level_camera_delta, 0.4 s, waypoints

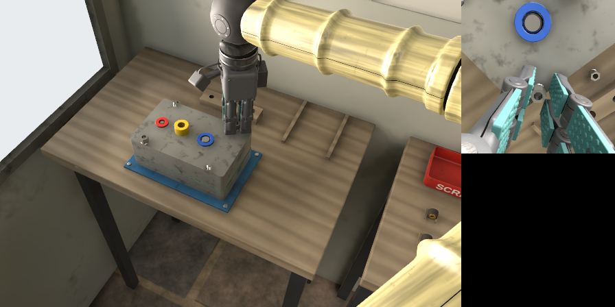R 15 602 574, 0 100 0, -12 0 99, 18. Camera 707, 0 77 63, 100 0 0

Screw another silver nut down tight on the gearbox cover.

R500500500500405500500
